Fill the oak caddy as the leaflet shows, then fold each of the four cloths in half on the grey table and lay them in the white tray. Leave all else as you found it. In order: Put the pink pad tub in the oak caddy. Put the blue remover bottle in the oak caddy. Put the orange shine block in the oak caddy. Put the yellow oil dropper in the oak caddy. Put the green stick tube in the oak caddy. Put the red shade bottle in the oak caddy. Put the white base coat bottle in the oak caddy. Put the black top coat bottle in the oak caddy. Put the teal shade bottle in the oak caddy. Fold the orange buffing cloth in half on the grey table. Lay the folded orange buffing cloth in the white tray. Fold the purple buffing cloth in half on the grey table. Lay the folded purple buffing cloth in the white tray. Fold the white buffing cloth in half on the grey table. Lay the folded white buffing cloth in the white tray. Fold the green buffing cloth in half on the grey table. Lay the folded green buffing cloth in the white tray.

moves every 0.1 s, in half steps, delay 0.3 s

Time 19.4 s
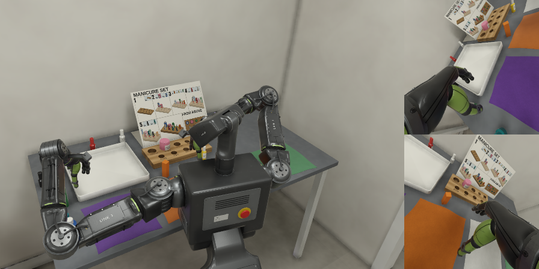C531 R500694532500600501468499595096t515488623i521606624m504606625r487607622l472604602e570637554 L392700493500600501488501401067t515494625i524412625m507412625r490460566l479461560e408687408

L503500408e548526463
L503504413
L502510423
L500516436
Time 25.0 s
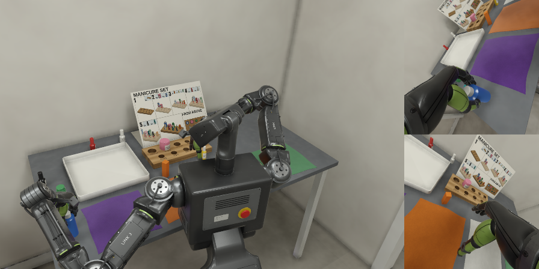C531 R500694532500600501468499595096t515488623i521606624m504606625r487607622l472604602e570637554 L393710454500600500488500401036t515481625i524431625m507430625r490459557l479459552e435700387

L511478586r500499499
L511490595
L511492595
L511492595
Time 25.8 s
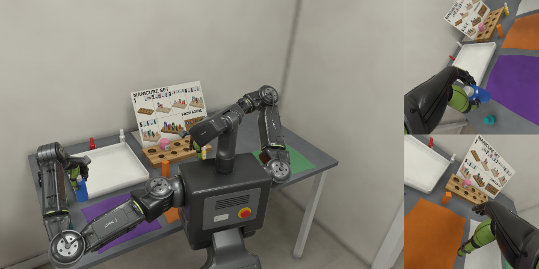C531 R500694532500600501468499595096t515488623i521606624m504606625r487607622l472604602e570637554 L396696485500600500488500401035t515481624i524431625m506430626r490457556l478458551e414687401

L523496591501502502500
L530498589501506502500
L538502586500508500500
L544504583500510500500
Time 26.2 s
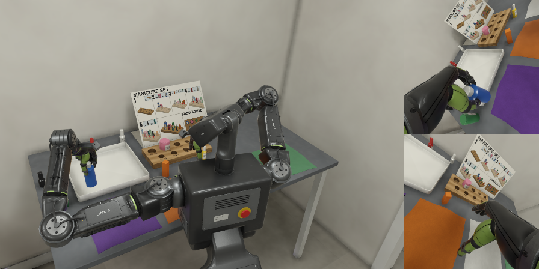C531 R500694532500600501468499595096t515488623i521606624m504606625r487607622l472604602e570637554 L398695502500600500488500401035t515481624i524431625m506430626r490457556l478458551e403683415

L545504582500510500500
L547504581501510502500
L547504581501510502500
L547504581500512500500
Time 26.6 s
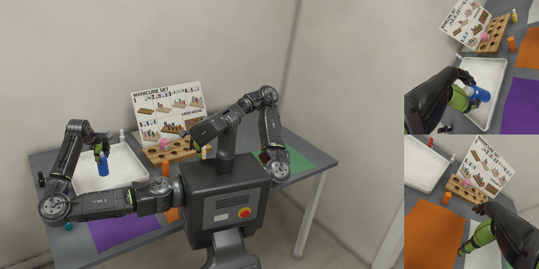C531 R500694532500600501468499595096t515488623i521606624m504606625r487607622l472604602e570637554 L407696523500600499481499402035t515481624i524431625m506430626r490457556l478458551e396681431

L547504581500512500500
L547504581501510502500e502490587
L547504581501510502500
L547502581501510502500
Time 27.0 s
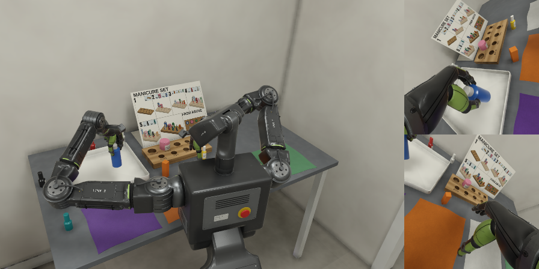C531 R500694532500600501468499595096t515488623i521606624m504606625r487607622l472604602e570637554 L416698541500600499473499404035t515481624i524431625m506430626r490457556l478458551e392680450

L548506579500510500500
L548504579500512500500
L546504580501512502500
L546504580501510502500
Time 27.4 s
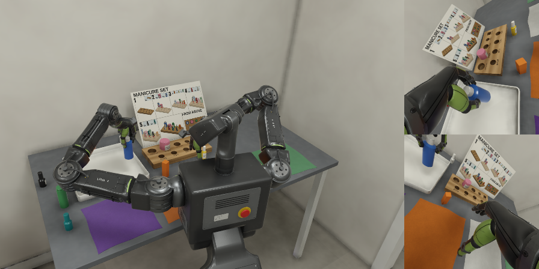C531 R500695532500600501468499595096t515488623i521606624m504606625r487607622l472604602e570637554 L426699559499600498466498406035t515481624i524431625m506430626r490457556l478458551e393679470

L548504579500510500500e537490576
L548508579500510500500
L544514576501510502500
L535528561
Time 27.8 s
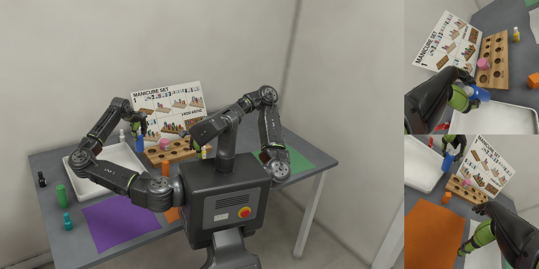C531 R500695532500600501468499595096t515488623i521606624m504606625r487607622l472604602e570637554 L436701577499600497458497409035t515481624i524431625m506430626r490457556l478458551e399678488

L527540542503504501500
L515540526
L510530513
L505514504
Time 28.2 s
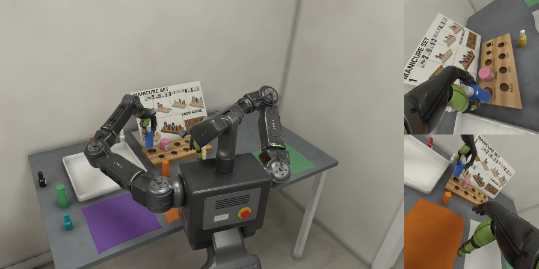C531 R500694532500600501468499595096t515488623i521606624m504606625r487607622l472604602e570637554 L444707592499600497453497412035t515481624i524431625m506430626r490457556l478458551e408678503

hold
hold
hold
hold
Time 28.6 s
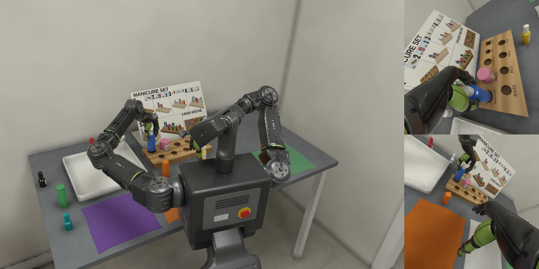C531 R500694532500600501468499595096t515488623i521606624m504606625r487607622l472604602e570637554 L446712595499600498452498412035t515481624i524431625m506430626r490457556l478458551e410681506

hold
L501496495
L503496494
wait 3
L505498497
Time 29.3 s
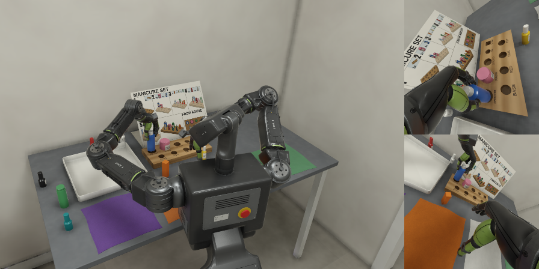C531 R500695532500600501468499595096t515488623i521606624m504606625r487607622l472604602e570637554 L446712594499600498452498412035t515481624i524431625m506430626r490457556l478458551e410681505

L507498496503500501500
L507500496505500501500
L507500496505500504500
hold
L503496498
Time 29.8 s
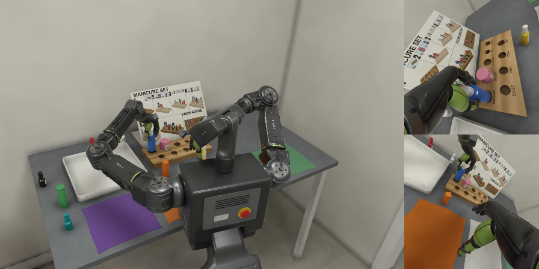C531 R500695532500600501468499595096t515488623i521606624m504606625r487607622l472604602e570637554 L446712594499600498452498412035t515481624i524431625m506430626r490457556l478458551e409682505

hold
hold
L502500499
L502504499
L502508499
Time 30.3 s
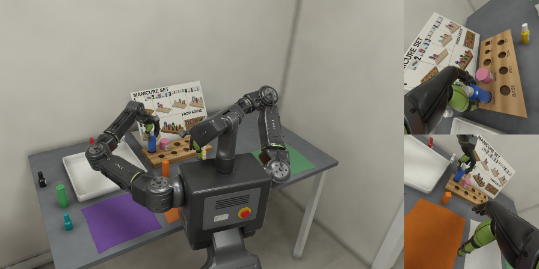C531 R500694532500600501468499595096t515488623i521606624m504606625r487607622l472604602e570637554 L447713593497600501452499412035t515481624i524431625m506430626r490457556l478458551e409682504

L503508498
L503512498
L502514499t500485497i498508498m501508497
L502514499
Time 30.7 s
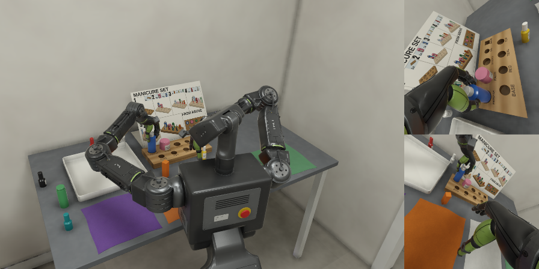C531 R500694532500600501468499595096t515488623i521606624m504606625r487607622l472604602e570637554 L447714593497600501452499412035t515481624i524431625m506430626r490457556l478458551e409683504

L502512499
L502510499
hold
L503498498
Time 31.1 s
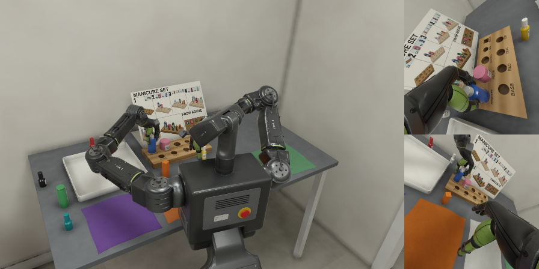C531 R500695532500600501468499595096t515488623i521606624m504606625r487607622l472604602e570637554 L447718593497600501452499412035t515481624i523431625m507430626r490457556l478458551e409684504

hold
hold
hold
L502498499t500492499i499504499m500504499
Lt500499500i500501500m500501500
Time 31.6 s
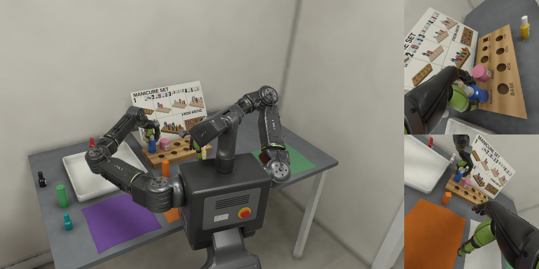C531 R500694532500600501468499595096t515488623i521606624m504606625r487607622l472604602e570637554 L447719593497600501452499412035t515481624i523431625m507430625r490457556l478458551e408685504

Lt500502500i500498500m500498500
Lt500504500i500496500m500496500
Lt500509500i500487500m500488500r500501502l500501501
Li500488500r500502506l501502505
Lt501503500i500492500r500501505l500501504
Lr500501503l501502504
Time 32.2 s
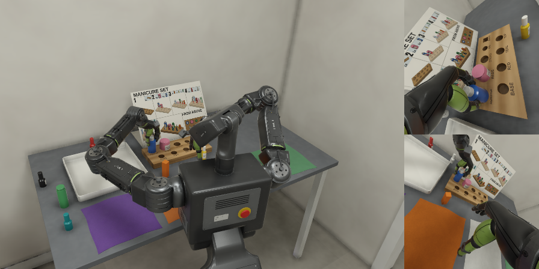C531 R500694532500600501468499595096t515488623i521606624m504606625r487607622l472604602e570637554 L447720593497600501452499412040t514484625i523429625m507428626r490457556l478458551e408685504

Lr500500502l500501504
Lt500499500m499501500l500501504
Lr500500502
Lr500500502
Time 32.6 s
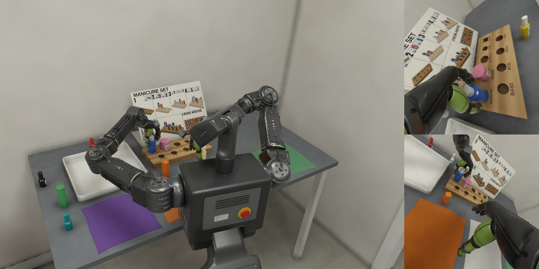C531 R500694532500600501468499595096t515488623i521606624m504606625r487607622l472604602e570637554 L447719593497600501452499412057t515490625i523418626m507417626r490459561l478460555e408685504

Lr500500502l501500501
Lr500500502
Ri501500500r500492501l500499501
Ri502500500m501500500r500462496l502480507 Lr500500502
Rm502500500r502437471l505448498
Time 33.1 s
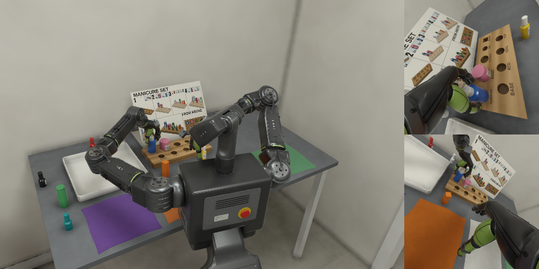C531 R500694532500600501468499595096t515488623i521606624m504606625r487607622l472604602e570637554 L447720593497600501452499412056t515489625i523418626m506418626r490459564l478461559e408685504

Rm502500500r502448450l507438471
Ri501500500r502475452l505460452
Rr501496474l502487464
Rl500500483
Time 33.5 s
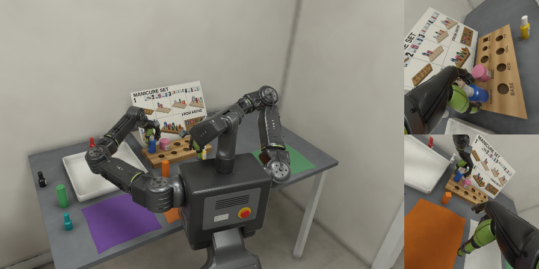C531 R500695532500600501468499595096t515488623i523605624m505606625r488552605l475564607e570637554 L447720593497600501452499412056t515489625i523418626m506418626r490459566l479461560e408685504

Rl500501496
Rt500511501i500485501m500488500r500500498l500501497 L502486499
Rt500512501 L503464498
Rt500514501i500488500m500488500r500500499 L500438496502498499500e501466502
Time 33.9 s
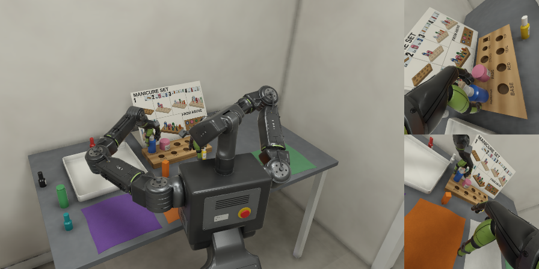C531 R500694532500600501468499595096t515488623i524605624m506606625r490540567l478538562e570637554 L447720593497600501452499412056t515489625i523418626m506418626r490459566l479461560e408685504

Rt500512500i500489500m500488500 L493420488502496499500
Rt500512500i500495500m500488500 L478424469500492500500
Rt500505500i500495500m500495500 L460450447499484498500
Rt500504500i500497500m500495500 L445474433499478498500
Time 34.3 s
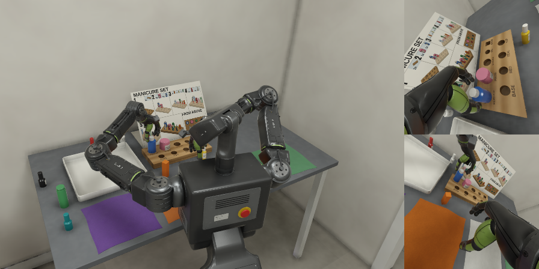C531 R500694532500600501468499595074t515502624i524589625m506593625r490540566l478539560e570637554 L446710593497600501453500412056t515489625i523418626m506418626r490459566l479461560e409682504

Rt500503500m500498500 L439486427499478498500
Rt501513499i500494500m500493499r500501498l501500498 L439492427499478498500
Rt500504500i500498500m500497500r500501500l501500500 L439496427499476498500
Rt500498500i500501500m500501500r500500501 L439494427499476498500
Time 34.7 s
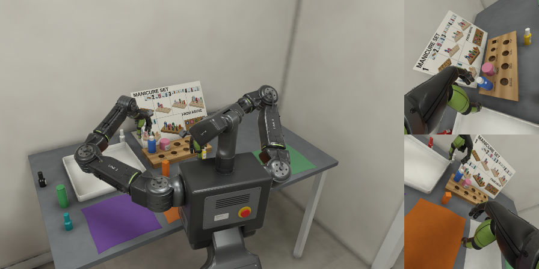C531 R500695532500600501468499595057t515510624i524582626m506583625r490540566l478539560e570636554 L437701582498600501464500407056t515489625i523418626m506418626r490459566l479461560e403677495

Rm500502500l500500501 L441492426499478498500
R498500504500496500500 L441494426497478499500e482498418
R487502510500490500500 L439494427497476499500e487498417
R477506516500484500500 L441494426499476498500e491504417
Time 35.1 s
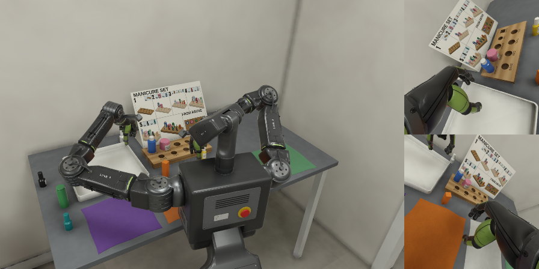C531 R500694532500600501468499595051t515515624i524580626m506581625r490540566l479539560e570636554 L423700566499600501481501402056t515489625i523418626m506418626r490459566l479461560e395679477

R465508523500478500500 L443496425500478500500e496506417
R459510526500474500500 L443498425500476500500
R458510527501472502500 L443500425500476500500
R458510527499472503500 L442500423497476499500
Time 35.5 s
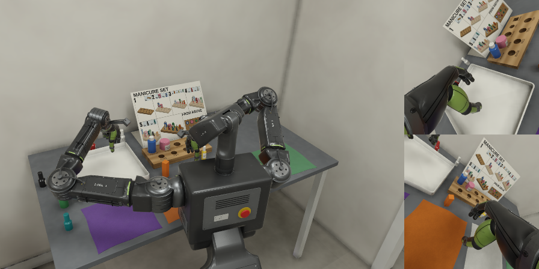C531 R496696535500600500459500591054t515512624i524581626m506581625r490540566l479539560e570639556 L409700550500600500499500400056t515489625i523418626m506418626r490459566l479461560e392679459

R458510527499472503500 L442500423497474499500
R459510528500472500500 L443500425500474500500
R459510528500472500500 L444500424500476500500
R458508527499472503500 L444498424498476501500
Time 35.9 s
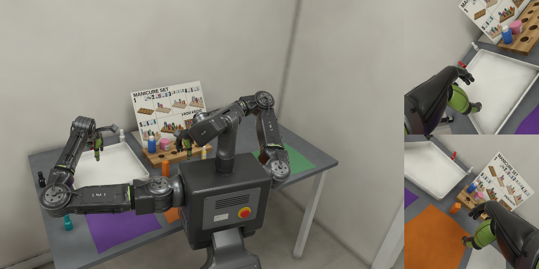C531 R487698540500600500443500582054t515512624i524581626m506581625r490540566l479539560e569645560 L398700535500600500515500401056t515489625i523418626m506418626r490459566l479461560e393680442

R459510526499474503500 L443498425498476501500
R459514526500474500500 L443500425500476500500e524510442
R457522525500472500500 L442500423500474500500e525512447
R461530520499476503500 L447506429500476500500e524508454
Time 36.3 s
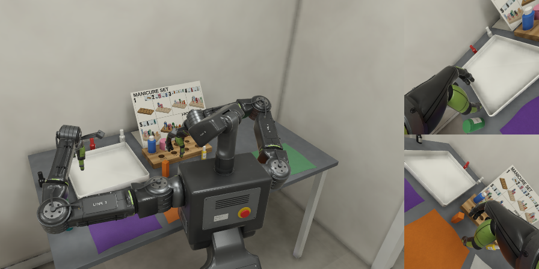C531 R476700547500600500426500567054t515512624i524581626m506581625r490540566l479539560e567652563 L383700517500600500535500407056t515489625i523418626m506418626r490459566l479461560e398681426

R473538513499484503500 L457518442498480501500e523504459
R486540508501490502500 L471528461498488501500e519504468
R497530502e495512503 L487530482e514504480
R503518501 L500524496500498500500
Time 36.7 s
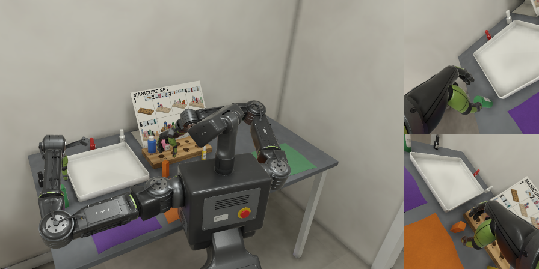C531 R468705552500600500415501553054t515512624i524581626m506581625r490540566l479539560e563659565 L372701503501600501550500413056t515489625i523418626m506418626r490459566l479461560e403683415

hold
hold
hold
hold
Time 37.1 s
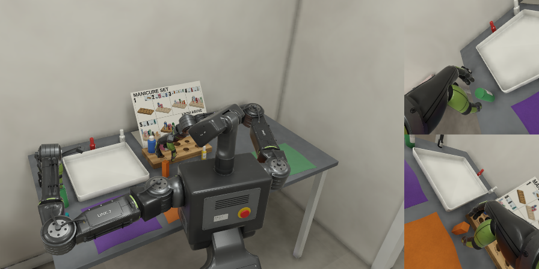C531 R466712553500600500413500549054t515512624i524581626m506581625r490540566l479539560e562662566 L368708497501600500555500417056t515489625i523418626m506418626r490459566l479461560e406684410

hold
L501498502
R503496501 L502498503
hold
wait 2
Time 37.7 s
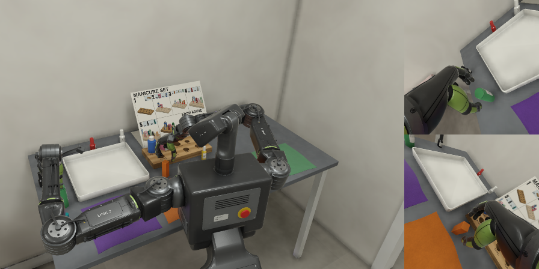C531 R466712553500600500413500550054t515512624i524581626m506581625r490540566l479539560e562663566 L368708498500600500555500417056t515489625i523418626m506418626r490459566l479461560e406684410

R499510503
R498522504500502500500
R498528504
R498528501
R500528500
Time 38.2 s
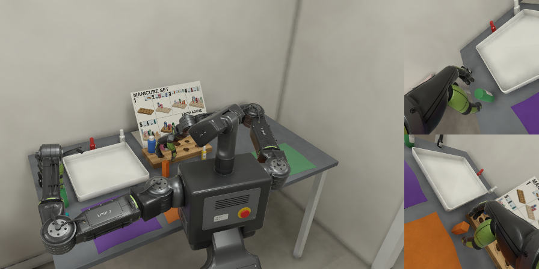C531 R466712553500600500413500550054t515512624i524581626m506581625r490540566l479539560e562663566 L368708498500600500555500417056t515489625i523418626m506418626r490459566l479461560e406684410

R502526499
R502516499
hold
hold
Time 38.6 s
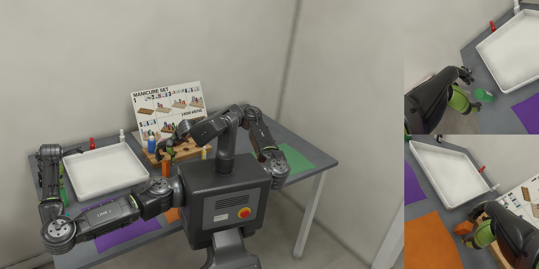C531 R465719554500600500414500550054t515512624i524581626m506581625r490540566l479539560e561667566 L368708498500600500555500417056t515489625i523418626m506418626r490459566l479461560e406684410

hold
Rt500506500i500495500m500495500
hold
Ri500495500
Rt500504500i500495500m500496500
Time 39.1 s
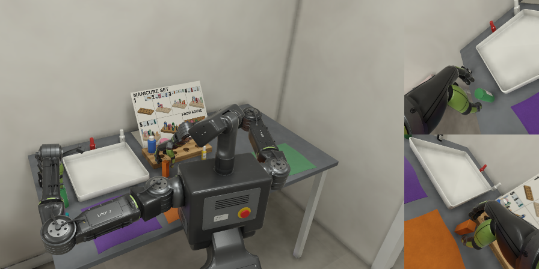C531 R465721553500600500414500550054t515512624i524581626m506581625r490540566l479539560e561668567 L368708498500600500555500417056t515489625i523418626m506418626r490459566l479461560e406684410

Rt500504500i500494500m500496500
Rt500504500i500494500m500496500
Rt500504500i500494500m500496500
Rt500504500i500494500m500496500
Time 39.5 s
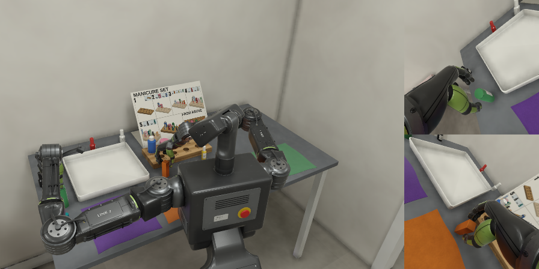C531 R465721553500600500414500550042t515518624i524575626m506575625r490540566l479539560e561668567 L368708498500600500555500417056t515489625i523418626m506418626r490459566l479461560e406684410

Rt500504500i500494500m500496500
Rt500504500i500494500m500496500
Rt500505500i500494500m500496500
Rt500502500m500496501
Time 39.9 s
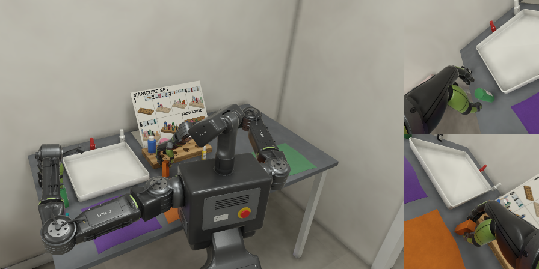C531 R465721553500600500414500550030t515523624i524567626m506570625r490540566l479539560e561668567 L368708498500600500555500417056t515489625i523418626m506418626r490459566l479461560e406684410

Rt500500499i500499499m500496500
Rt500499500m500495500
Rm500494500
Rt500506499i499496499m500499499r500500499
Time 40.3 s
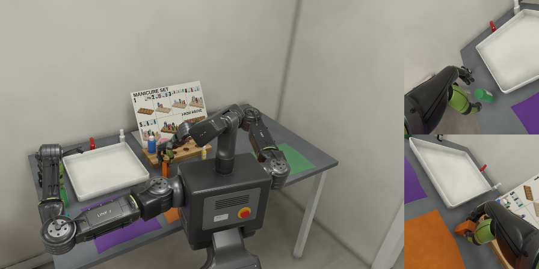C531 R465721553500600500414500550023t515526625i524562626m506565626r490540566l479539560e561668567 L368708498500600500555500417056t515489625i523418626m506418626r490459566l479461560e406684410

Rt501513497i499494499m500498498r500500497l500500498
Rt501518495i499492498m500496497l501500497
Rt501516496r500500497
Ri499491497m500494497r500500497l501501497
